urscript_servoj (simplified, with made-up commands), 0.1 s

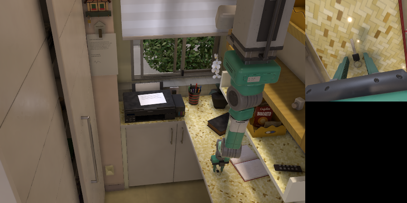R joints -14 1 30 55 0 -55 -16, 295 -81 797, 1 0 -100, 0 -100 0, 40. Torso joints 528. Base. Camera -1076 560 2374, 81 -11 -58, -13 -99 1
servoj([-0.2494, 0.0115, 0.5265, 0.9605, -0.0085, -0.9647, -0.2727])
rq_move(162)
set_torso([0.528])
set_base([0.000, 0.000, 0.0000])

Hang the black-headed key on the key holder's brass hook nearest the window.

servoj([-0.2434, 0.0223, 0.5310, 0.9338, -0.0169, -0.9472, -0.2789])
